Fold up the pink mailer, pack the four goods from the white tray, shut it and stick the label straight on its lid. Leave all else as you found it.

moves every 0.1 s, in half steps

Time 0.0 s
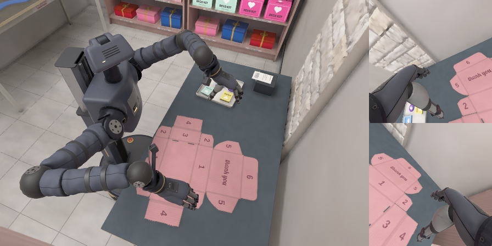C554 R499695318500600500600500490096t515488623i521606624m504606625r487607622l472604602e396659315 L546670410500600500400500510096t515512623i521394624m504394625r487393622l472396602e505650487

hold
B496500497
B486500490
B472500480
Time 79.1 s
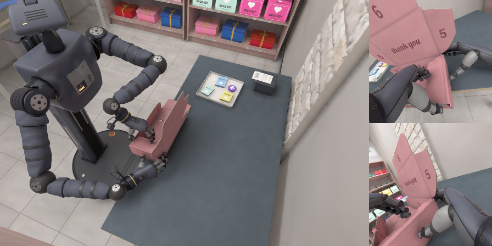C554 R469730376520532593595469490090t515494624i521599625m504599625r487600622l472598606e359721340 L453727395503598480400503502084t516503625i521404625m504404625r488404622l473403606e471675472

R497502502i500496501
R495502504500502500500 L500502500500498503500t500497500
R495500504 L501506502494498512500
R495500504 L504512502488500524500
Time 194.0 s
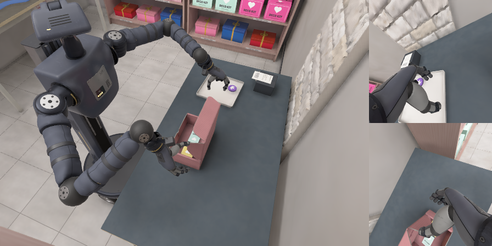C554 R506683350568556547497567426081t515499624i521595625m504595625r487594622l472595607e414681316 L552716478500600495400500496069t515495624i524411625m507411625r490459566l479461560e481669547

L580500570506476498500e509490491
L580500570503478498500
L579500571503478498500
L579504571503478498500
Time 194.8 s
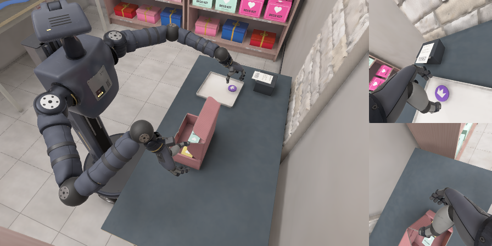C554 R506683350568556547497567426081t515499624i521595625m504595625r487594622l472595607e414681316 L580727503502600501405502470069t515495624i524411625m507411625r490459566l479461560e486671539

L501520502
hold
hold
hold
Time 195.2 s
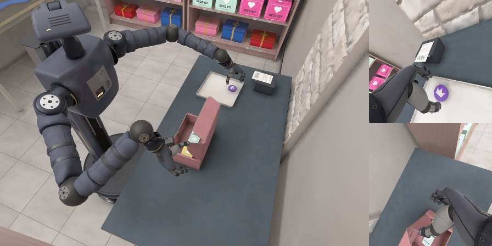C554 R506683350568556547497567426081t515499624i521595625m504595625r487594622l472595607e414681316 L579728503502600501405502469069t515495624i524411625m507411625r490459566l479461560e486673539

hold
L500532500e502504496
L499558498
L499554498
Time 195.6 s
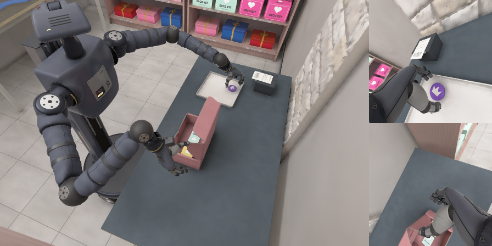C554 R506683350568556547497567426081t515499624i521595625m504595625r487594622l472595607e414681316 L579736503502600501405502469069t515495624i524411625m507411625r490459566l479461560e487674538

L500536500
L500526500
L500524500
L500514500
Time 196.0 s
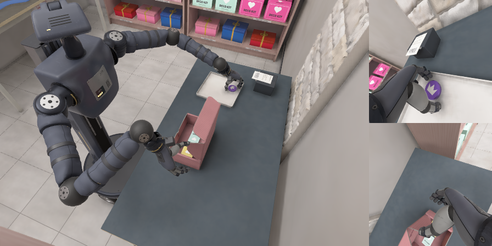C554 R506683350568556547497567426081t515499624i521595625m504595625r487594622l472595607e414681316 L580741503502600500405502469069t515495624i524411625m507411625r490459566l479461560e487677537

hold
hold
Lt501495500i500506500m500504500
Lt501494500m500505500
Li500506500m500505500
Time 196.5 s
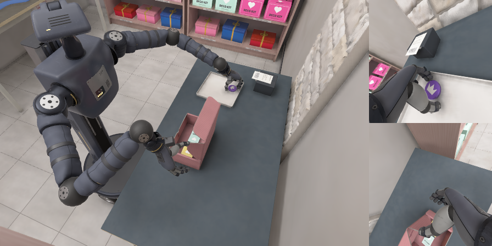C554 R506683350568556547497567426081t515499624i521595625m504595625r487594622l472595607e414681316 L579741503502600500405502469063t514494624i524417625m506415625r490459566l479461560e487677536

Lt501494500i500506500m500505500
Lt500494500i500506500m500505500
Lt500493500i500505500m500505500
Li500505500m500505500
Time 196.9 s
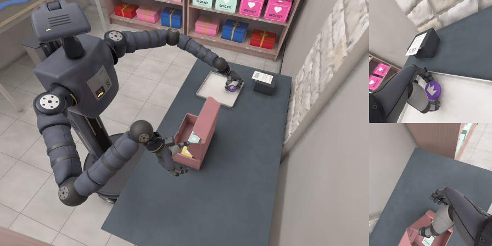C554 R506683350568556547497567426081t515499624i521595625m504595625r487594622l472595607e414681316 L579741503502600500405502469053t514491624i524423625m506421625r490459566l479461560e487677536

Lt500494500i500504500m500505500
Lt501494500i500504500m500505500
Lt501499500i500504500m500505500
Lt501496500i499500500m500501499
Lt501493500i499501500m500502499r500500498l500500498
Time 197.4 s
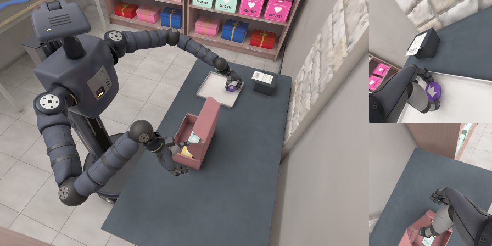C554 R506683350568556547497567426081t515499624i521595625m504595625r487594622l472595607e414681316 L580741503502600500405502469049t515490624i524426625m506424625r490459566l479461560e487677536

Lm500501499r500500497
Lt500492500i500502500m500502500l501500497
Lm500503500r500500497
Lt500492500r500500497l501500498
Li500503500l500500498
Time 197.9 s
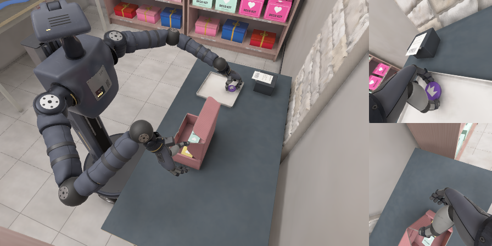C554 R506683350568556547497567426081t515499624i521595625m504595625r487594622l472595607e414681316 L579741503502600500405502469049t514489624i524426625m506424625r490460562l479461556e487677536

L501504502
L501498502r500499498l500499499
L501488502
L500468500
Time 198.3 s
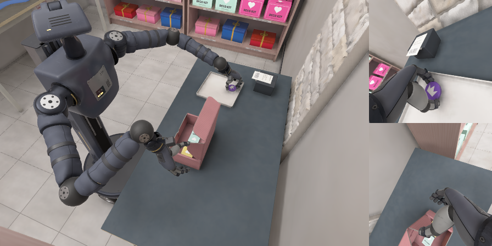C554 R507683350568556547497567426081t515499624i521595625m504595625r487594622l472595607e414681316 L580739503502600500405502469048t514488624i524426626m506424626r490459560l479460554e487676537

L497448500
L497424500
L495408496500502500500
L480410482500506500500e496466515
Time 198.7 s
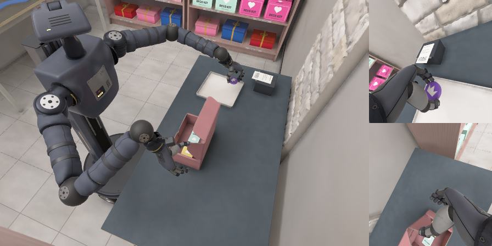C554 R506683350568556547497567426081t515499624i521595625m504595625r487594622l472595607e414681316 L579722502503600500405503470048t514488624i524426626m506424626r490459559l479460554e486672539

L461428464498512501500e491470519
L440460447497516502500e486482522
L429486435497520502500
L424500432497522502500
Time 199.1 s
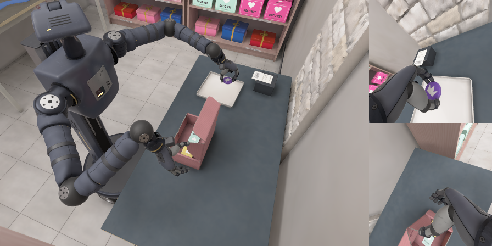C554 R506683350568556547497567426081t515499624i521595625m504595625r487594622l472595607e414682316 L567715492502600499402502481048t514488624i524426626m506424626r490459559l479460554e483667544

L422502430496522501500
L422502430497522502500
L422500430497522502500
L422500430497522502500e500500500
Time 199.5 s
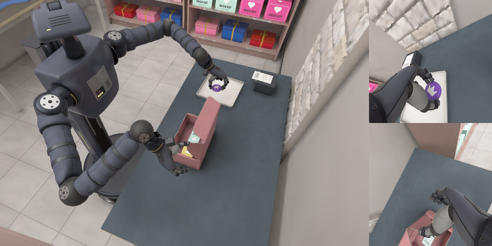C554 R506683350568556547497567426081t515499624i521595625m504595625r487594622l472595607e414681316 L548715474501600496400501500048t514488624i524426626m506424626r490459559l479460554e481668546

L424502432497522502500e502500499
L424502432496522501500e505502494
L422502430497522502500e511502487
L424500429497522502500
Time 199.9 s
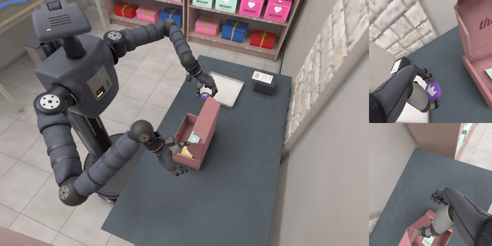C554 R506683350568556547497567426081t515499624i521595625m504595625r487594622l472595607e414681316 L531715459499600494401500516048t514488624i524426626m506424626r490459559l479460554e483668545

L424500429497522502500
L424502432497522502500
L424500429496520501500
L429500425497518500500e531504448
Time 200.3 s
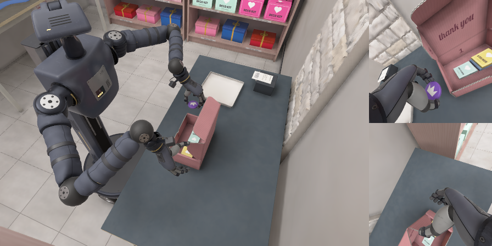C554 R506683350568556547497567426081t515499624i521595625m504595625r487594622l472595607e414681316 L515716443498600491405501531048t514488624i524426626m506424626r490459559l479460554e487671538

L436502418502516499500
L450504410506510498500
L465506404508504497500
L491508405508500494500
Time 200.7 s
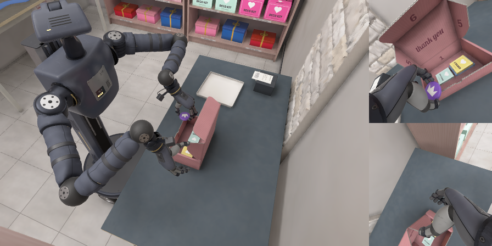C554 R506683350568556547497567426081t515499624i521595625m504595625r487594622l472595607e414682316 L505717423499600496407501537048t514488624i524426626m506424626r490459559l479460554e496673518

L518508413508500494500
L557508439505500496500e512494437
L581508469e504492475
L560504491
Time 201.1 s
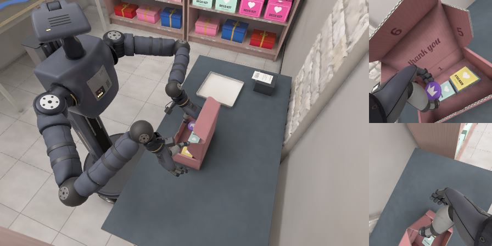C554 R506683350568556547497567426081t515499624i521595625m504595625r487594622l472595607e414681316 L518719412502600500407502537048t514488624i524426626m506424626r490459559l479460554e500673503

hold
L501498502499500498500
L498500501
L500506500
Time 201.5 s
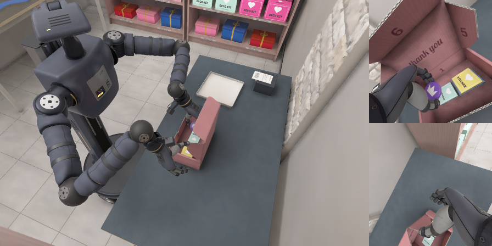C554 R506683350568556547497567426081t515499624i521595625m504595625r487594622l472595607e414681316 L519718412502600499407502537048t514488624i524426626m506424626r490459559l479460554e500673503

L503532500
L504558499
L503572500
L502570499
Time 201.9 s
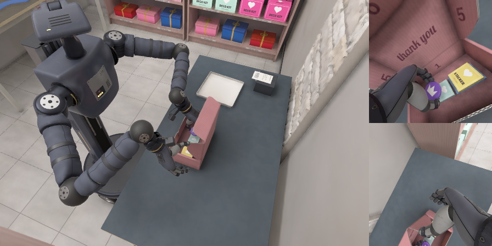C554 R506683350568556547497567426081t515499624i521595625m504595625r487594622l472595607e414681316 L519731412502600499407502537048t514488624i524426626m506424626r490459559l479460554e499679503

L500550500e496518498
L500526500
L500516500
L500516500
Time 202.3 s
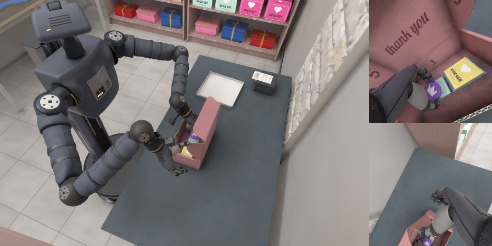C554 R506683350568556547497567426081t515499624i521595625m504595625r487594622l472595607e414681316 L519737412502600499407502537048t514488624i524426626m506424626r490459559l479460554e498682503

L500510500
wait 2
Lt500496500i500502500m500502500
Lt501500500i500501500m500501500
L501498502t500502500i500498500m500498500
L501496502t500503500i500497500m500497500
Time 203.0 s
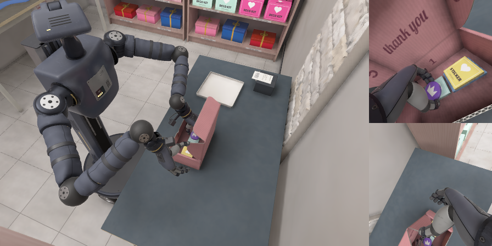C554 R506683350568556547497567426081t515499624i521595625m504595625r487594622l472595607e414681316 L519738412502600499407502537050t515490624i524426626m506423626r490459559l479460554e498682503

L500492500t500504500i500496500m500496500
L500482500t500507500i500489500m500491500r500500502l500500501
L500464500t500504500i500490500r500501504l500500502
L500444500t501500500m500494499r500501505l500500503
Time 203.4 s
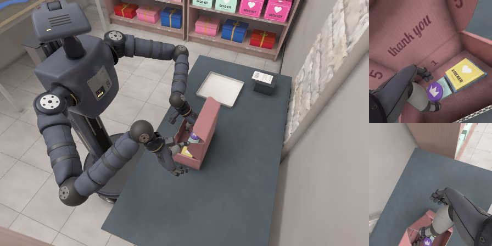C554 R506683350568556547497567426081t515499624i521595625m504595625r487594622l472595607e414681316 L520734412502600499407502537065t514495624i524415626m507415626r490459561l479460555e498681503

L497426500
L498422501l500500502e508460497
L500450500t500499500r500500502e506470501
hold
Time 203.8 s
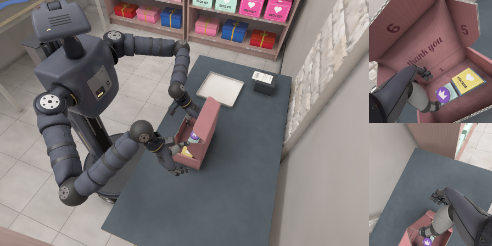C554 R506683350568556547497567426081t515499624i521595625m504595625r487594622l472595607e414681316 L519720412502600499407503537065t515494624i524413626m507413625r490460565l478460558e500674503

L500500500l500501501
hold
L494498502
L460492509l501500501
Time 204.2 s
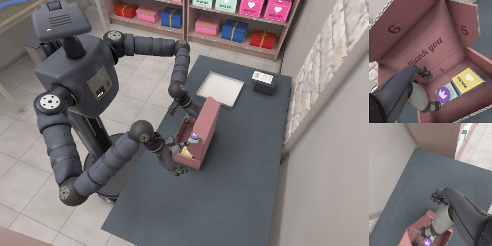C554 R506683350568556547497567426081t515499624i521595625m504595625r487594622l472595607e414681316 L519720412502600499407502537065t515493624i524413626m507413625r490460566l478461559e500673503

L426486521
L427486545498500501500
L452488570494500505500e487492571
L487490588490498507500
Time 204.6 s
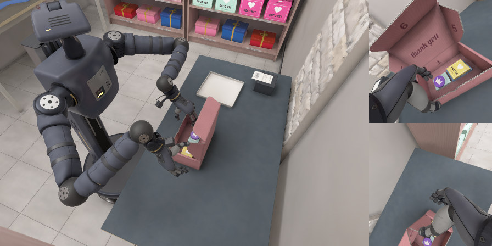C554 R506683350568556547497567426081t515499624i521595625m504595625r487594622l472595607e414682316 L505717421501600497407502537065t515493624i524413626m507413625r490460566l479461560e498673512

L519490595487496509500
L537484582483486514500
L542474561480474517500
L540470538479466515500
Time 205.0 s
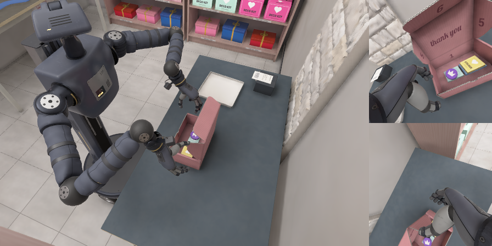C554 R506683350568556547497567426081t515499624i521595625m504595625r487594622l472595607e414682316 L511713438493598484404498527065t515493624i524413626m507413625r490460566l479461560e490672533

L537470520479464515500
L534472513479466515500
L534472513479464515500e494490512
L533472511479464515500e495488511
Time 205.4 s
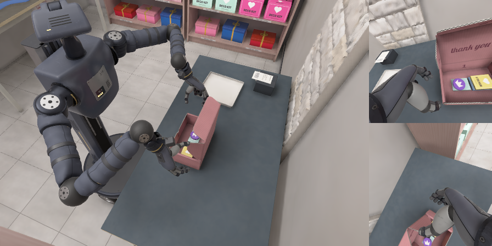C554 R506683350568556547497567426081t515499624i521595625m504595625r487594622l472595607e414681316 L519707441489593465401488501065t515493624i524413626m507413625r490460566l479461560e487670538

L533470511479464515500
L530472511479464515500
L530472511479464515500
L530472511480464517500
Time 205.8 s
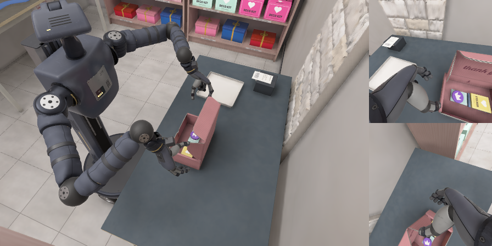C554 R506683350568556547497567426081t515499624i521595625m504595625r487594622l472595607e414681316 L526700443490585448406475477065t515493624i524413626m507413625r490460566l479461560e487669539

L531472509479466515500
L531472509479466515500
L530472511479464515500
L530472511479464515500
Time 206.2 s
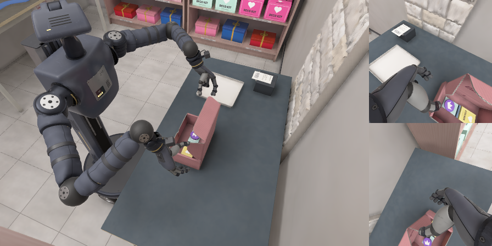C554 R506683350568556547497567426081t515499624i521595625m504595625r487594622l472595607e414681316 L533693444497574433419459458065t515493624i524413626m507413625r490460566l479461560e487669539

L529472509479464515500
L529472509479464515500
L529472509479466515500
L529472509479466515500e504490495
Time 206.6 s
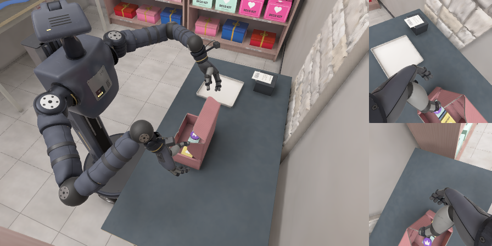C554 R506683350568556547497567426081t515499624i521595625m504595625r487594622l472595607e414681316 L540687446509563422438443447065t515493624i524413626m507413625r490460566l479461560e487668539

L526474508481466514500
L516484506487478509500
hold
hold
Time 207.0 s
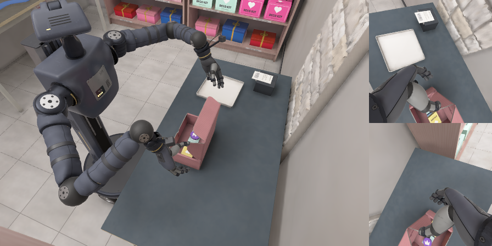C554 R506683350568556547497567426081t515499624i521595625m504595625r487594622l472595607e414681316 L544683447517556419451433444065t515493624i524413626m507413625r490460566l479461560e488667538

hold
Li500499500
Lt500504501i499494501m499497501r500501505l500501501
Lt500511500i498487500m499491501r499499525l501503513
Lt500516499i497487499m498485500r496473550l499491537
Lt500514498i498488497m498485499r496439548l495459546
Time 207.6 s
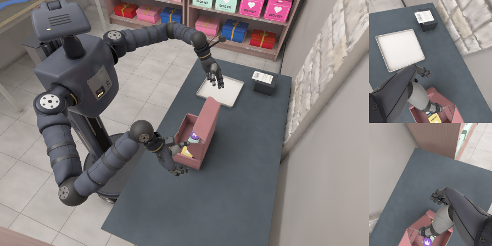C554 R506683350568556547497567426081t515499624i521595625m504595625r487594622l472595607e414681316 L544683447517556419451433444086t515504625i522401626m505404626r489458595l480464576e488667538

Li499493498r498440528l491439529
Lr501465506l494446505
Lr501485498l499475496
Lm500499500r500492498l501491496
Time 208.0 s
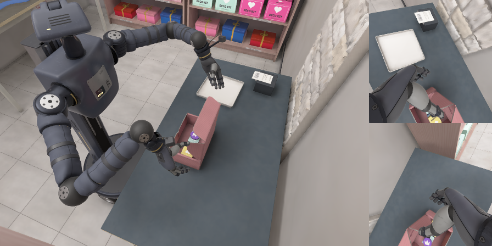C554 R506683350568556547497567426081t515499624i521595625m504595625r487594622l472595607e414681316 L544683447517556419451433444096t515512623i521394624m504394625r488399623l472400605e488667538

Ll500495497
hold
Ll499498499
Ll500499500
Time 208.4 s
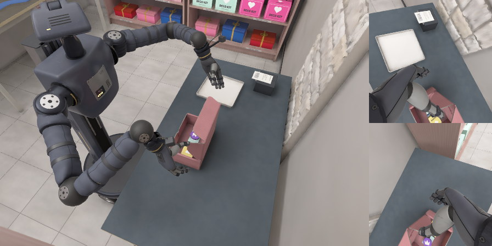C554 R506683350568556547497567426081t515499624i521595625m504595625r487594622l472595607e414681316 L544683447517556419451433444096t515512623i521394624m504394625r487393621l472396602e488667538

Ll500501501
Ll501500500
Ll500501500
Ll500499500
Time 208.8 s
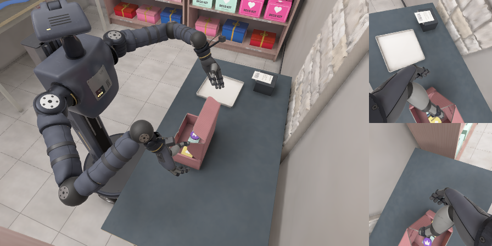C554 R506683350568556547497567426081t515499624i521595625m504595625r487594622l472595607e414681316 L544683447517556419451433444096t515512623i521394624m504394625r487393621l472396602e488667538

hold
hold
hold
hold
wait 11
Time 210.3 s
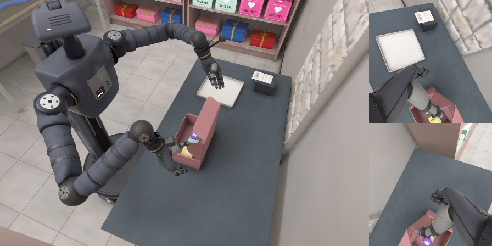C554 R506683350568556547497567426081t515499624i521595625m504595625r487594622l472595607e414681316 L544683447517556419451433444096t515512623i521394624m504394625r487393621l472395602e487667538

R519496523t500504500i500496500m500496500r500497500l500497501 L501496467t500491501i500508501m500505500r500505500l500503502
R540494548t500506501i500496501m500499500 L500494436t500485501i500516501m500513500r500513500l500509505
R548498559t500518501i500490501m500495500 L498498422501502502500t500492501m500513500r500513500
R543502560t500504500i500497500m500499500 L492502424t500494500i500505500m500505500r500505500l501509504
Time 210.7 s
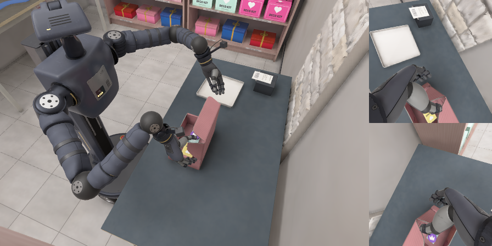C554 R513682359568556547497567426069t515507625i521590626m504593625r487592622l472592608e423681321 L544682436516556419451433444078t515500624i521408625m504405625r487405621l472403606e493667529

R537500562t500511500i500494500m500496500 L485502425t500497500i500501500m500505500r500505500l500504502
R532502558t500492499i500504499m500499500 L484502433t500492500i500504500m500501500r500503500l500503501e520494449
R521502536500500500500 L490502458t500498500i500501500m500503500
Ri500504500 Lm500502500
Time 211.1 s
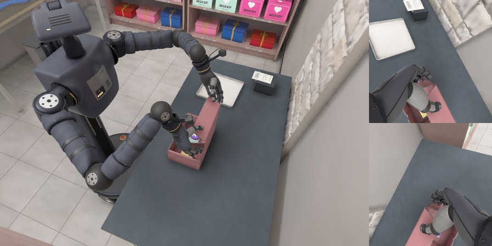C554 R520683370568556547496567426067t515507625i521589625m504590625r487591622l472592608e432681328 L541683422516556419451433444070t515495624i521411625m504408625r487409621l473410609e497667518

hold
hold
hold
hold
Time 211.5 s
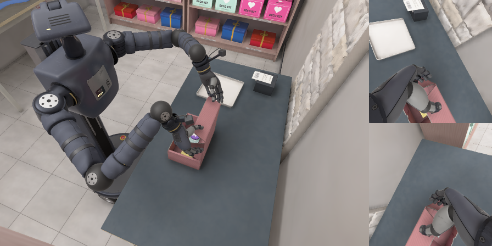C554 R520683370568556547497567426071t515504624i521590626m504590625r487591622l472592608e432681328 L541683422516556419451433444071t515496624i521410625m504410625r487409621l473411609e497667518

R487520507505492494500 L488520504492506499500
R475538513511486487500 L473538507483514497500
R465538516511484492500 L462538512484516502500
R461532518512484496500e455528478 L459530515489516505500
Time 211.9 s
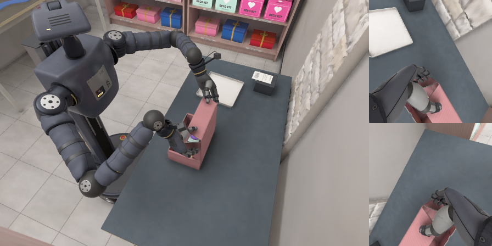C554 R515688372567549556506571430072t516503624i521590626m504590625r487591622l472592608e425688325 L536688424510549413447429454072t516497624i521410625m504410625r487409621l473411609e494672525

R462534520513480493500t499500500 L459532512487520507500
R462536520512474489500 L460536509484526502500t499500500
R462532520502474486500 L459532512487526489500
R462530520490474483500 L459530515496526481500
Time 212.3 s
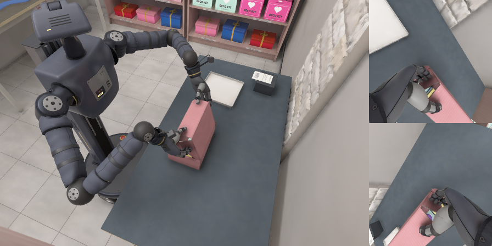C554 R507695377559540570523574437073t516502624i521590626m504590625r487591622l472592608e413694321 L526695426495540409440426471072t516497624i521410625m504410625r487409621l473411609e487678536

R463528517481476484500 L462530515504524475500
R463530514475480486500t498501500 L465530513507520473500
R468530513471482487500 L469530512512520472500t498499500
R472532513470482489500t498502500 L471532511513518471500
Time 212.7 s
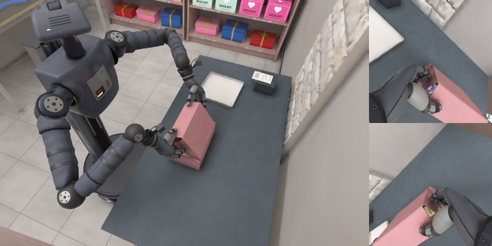C554 R498703381552548571544556430073t515503624i521591626m504590625r487591622l472592608e405697318 L518703429488548413420444480072t515497624i521409625m504410625r487409621l473411609e482679542

R474534512470482489500 L473534510513516471500
R477532512471484491500 L474532509513514473500
R486518508482490496500 L484520504510510483500
R495506504 Li500501500
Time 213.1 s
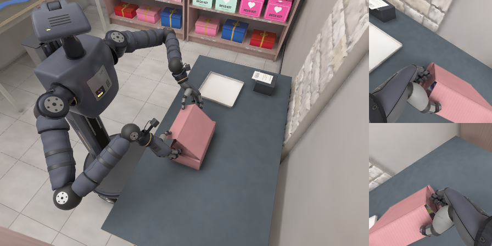C554 R494708383548557567553542426072t514504624i521591625m504590625r487591622l472592608e401698318 L513709431489557418410459483072t514497624i521409625m504410625r487409621l473411609e480680545

R500502500500500500500t500501501
Ri499498500 Lt500499500
R500498500498500497500 Lt500499501i499502501
R502484499484502484500t501500500i500499500r500497500l500498501
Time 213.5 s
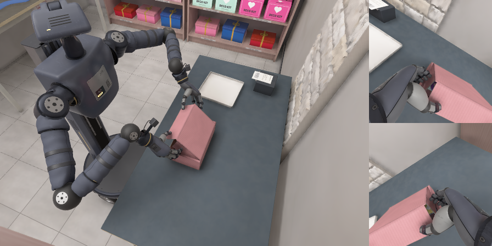C554 R494708382550557565554539425071t514504625i520590625m504590625r487591622l472592608e401698318 L513709431489557418410459483072t514497625i521409625m504410625r487409621l473411609e480680545

R504470499470504472500t501505500i500497500m500498500r500494500l500495501 L500500500t501499500
R508464504464498467500t501506500r500500499l500499500 Li500501500r500503500l500499500
R510464510462490471500t500507500i500496500r500502500l500502499e517494503 Lt501494500i500503500m500502500r500506500l500501500
R514470519461480484500t500496499i501502500m500502500l500502500e529478499 Lr500505500e503494500
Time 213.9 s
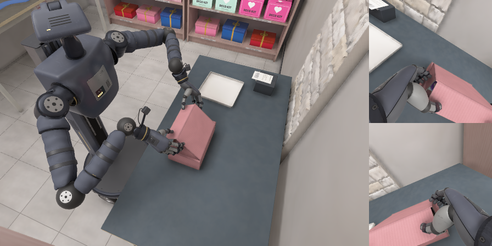C554 R496701383560561551562505422063t515510625i521587625m504588625r487590622l472591608e404698318 L513709431489557418410459483070t516496625i521410626m504411625r487413621l473412609e480680545

R518478529462470495500 Lt500493500i500504500m500503500r500504500l500503500
R523484535466464505500i500503500l501500500 Lm500503500r500503500
R522488538468462511500l500501500 Lt499494500i500504500l500502500
R522490541469462512500 Li500504500m500503500r500503500l500502500
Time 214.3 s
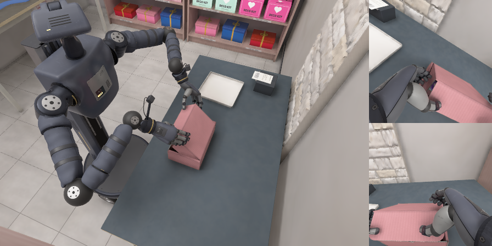C554 R500698390546574548579490439072t515504624i521590625m504591625r487591622l473590609e413691319 L513708431489557418410459483065t516493625i521412626m504414625r487416621l473414609e480680545

R520494542471462514500 Lt499496500l500503500
R520496545469460515500 Lt499497500r500502500
R518496546468460513500 Lt499499500i500502500
R519498550468462513500e562454532 Li500501500
